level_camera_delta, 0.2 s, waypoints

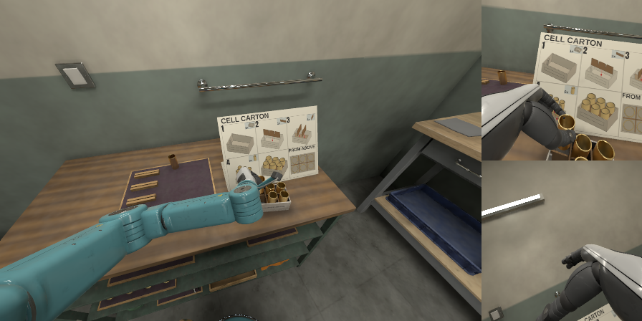R 47 -47 269, -84 26 47, 37 -34 86, 96, tips 15 -12 123, 21 106 124, 4 106 125. L 67 433 378, 57 68 45, 62 0 -78, 16, tips 15 -24 124, 15 -66 125, 7 -45 63. Base. Camera 545, 0 67 74, 100 0 0

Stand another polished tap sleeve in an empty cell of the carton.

R500500500500500500500 L499535500500501500485t501487497i502513496m500500500 B500500500
